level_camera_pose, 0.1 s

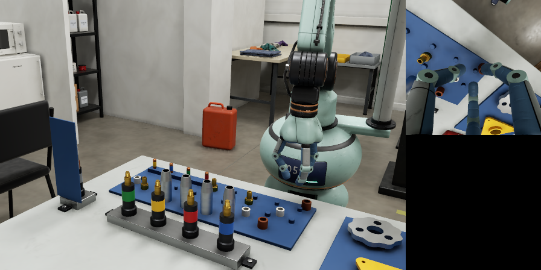R 228 385 862, 0 100 1, 90 0 -44, 29, tips 0 -23 147, 20 11 147, -20 11 147. Base. Camera 469, 1 32 95, 100 -2 0
R557596465500600501590500456029t500500500i500500500m500500500 B500500500

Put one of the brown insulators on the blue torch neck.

R560601462500600500590500456030t500500499
